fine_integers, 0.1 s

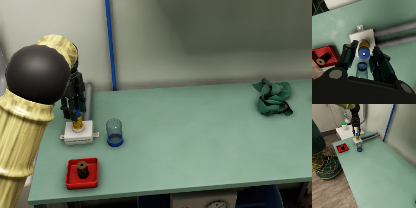R 699 1 1023, 0 0 -100, 99 12 0, 43. Camera -5 -762 1824, 68 41 -61, 52 -86 0
69913,149,102321,20850,23465,64,4267

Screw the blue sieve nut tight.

69942,90,102208,14302,27957,72,4269
